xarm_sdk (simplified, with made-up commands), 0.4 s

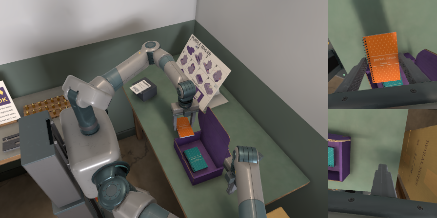R 498 -325 145, 0 0 -100, -6 -100 0, 0. L 490 80 111, -1 0 -100, 98 -18 -1, 79. Base. Camera 77 -614 1118, 27 62 -74, 91 -41 -1
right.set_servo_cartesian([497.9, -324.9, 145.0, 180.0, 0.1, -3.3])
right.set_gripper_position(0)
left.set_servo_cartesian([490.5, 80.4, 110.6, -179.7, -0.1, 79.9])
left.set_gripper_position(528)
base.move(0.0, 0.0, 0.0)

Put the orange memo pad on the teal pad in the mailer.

right.set_servo_cartesian([497.7, -325.2, 144.7, 179.9, 0.2, -3.3])
right.set_gripper_position(2)
left.set_servo_cartesian([481.0, 32.7, 113.1, -179.8, 0.2, 84.1])
left.set_gripper_position(455)
base.move(0.2, 0.0, 0.0)
